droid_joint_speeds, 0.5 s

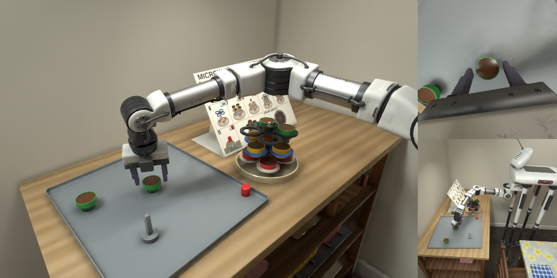R joints -1 98 -101 76 -94 86 107, 771 346 45, 23 -13 -96, -49 -87 0, 66. Torso joints 633. Base. Camera 179 615 482, 69 -56 -46, -65 -76 -4

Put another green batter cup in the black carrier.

[0.00, -0.02, -0.01, 0.00, -0.01, -0.01, 0.00, 0.57, 0.000, 0.000, 0.000, 0.000]
